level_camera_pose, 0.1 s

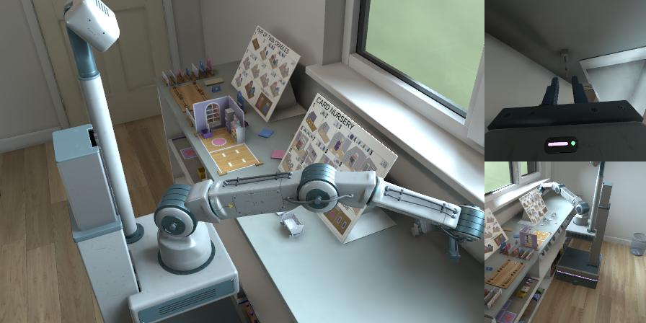R 464 913 986, -10 64 76, -99 -1 -13, 24. Base. Camera 1710, -3 57 82, 100 5 0
R616728497490564576401499487024 B500500500

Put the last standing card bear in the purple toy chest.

R615730497493563577400499492024
